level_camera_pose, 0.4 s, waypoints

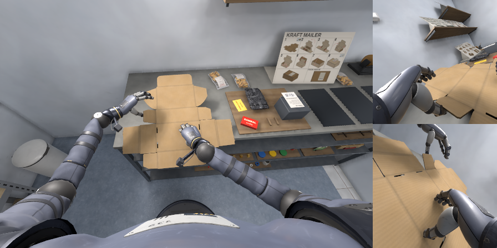R 2 659 355, -3 95 32, -50 -29 81, 83, tips 14 -2 124, 21 96 125, 4 96 125, -12 96 122, -28 97 106. L -199 572 497, 61 68 41, -40 70 -59, 84, tips 14 4 124, 21 -95 126, 4 -96 125, -12 -97 122, -27 -93 108. Base. Head -4 56. Camera 1499, 0 83 56, 100 0 0
R500665339497595532450471581083t500500500i500500500m500500500r500500500l500500500 L450643374561568541460570441084t500500500i500500500m500500500r500500500l500500500 B500500500 E500500

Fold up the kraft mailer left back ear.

R500668340499599511450490586084t506499500i500499500m501502501l500501500 L460643377560568542460571442083t501499500i500500499l498497498
